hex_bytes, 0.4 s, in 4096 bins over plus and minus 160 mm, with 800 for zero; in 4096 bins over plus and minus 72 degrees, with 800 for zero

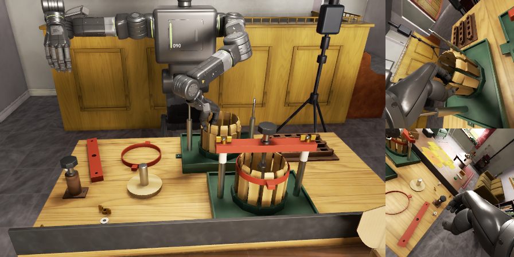R -438 298 1031, 0 100 0, 32 0 -95, 30, tips 15 24 124, 21 69 125, 4 69 125, -12 70 122, -28 72 109. L 58 525 1020, -8 97 21, -84 5 -54, 4, tips 15 -36 124, 24 -55 126, 7 -55 126, -10 -43 56, -22 -42 51. Base. Camera 674, 0 46 89, 100 0 0

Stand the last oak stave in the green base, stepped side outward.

800800800800800800B048008008008008008008008008008008008008008008008017FF807800800800E377F88878228097958158047A781D800800800800800800800800800
